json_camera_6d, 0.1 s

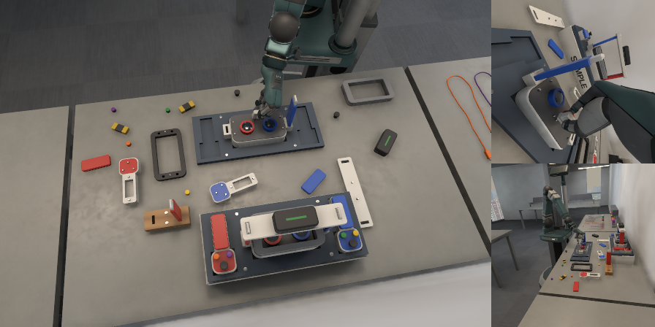R 38 -147 863, -46 44 77, 19 90 -40, 3, tips 15 34 124, 16 57 126, 7 45 63. Base. Camera 826, 3 -39 -92
{"arm": {"position": [0.038, -0.147, 0.863], "rotation": [0.868, 0.037, 0.496, 0.190, 0.897, -0.399], "gripper": 0.003, "thumb": [0.015, 0.034, 0.124], "index": [0.016, 0.057, 0.126], "middle": [0.007, 0.045, 0.063]}, "base": [0.000, 0.000, 0.000]}

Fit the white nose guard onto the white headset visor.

{"arm": {"position": [0.038, -0.147, 0.864], "rotation": [0.879, 0.045, 0.474, 0.172, 0.898, -0.405], "gripper": 0.000, "thumb": [0.017, 0.044, 0.121], "index": [0.018, 0.048, 0.122], "middle": [0.006, 0.045, 0.063]}, "base": [0.000, 0.000, 0.000]}
